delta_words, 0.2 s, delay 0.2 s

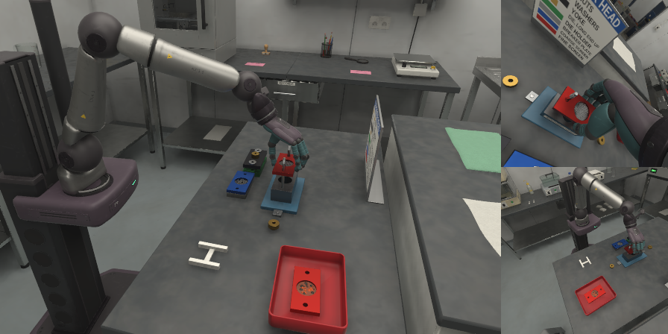R 105 466 858, -1 100 -5, 98 0 -21, 50, tips 14 14 124, 20 79 126, 4 79 125, -13 78 121, -27 87 110. Base. Camera 573, 1 49 87, 100 -1 0

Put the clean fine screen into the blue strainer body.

R down 44 close 15t501533492i500482497m501490498r500495500l500501499 B500500500
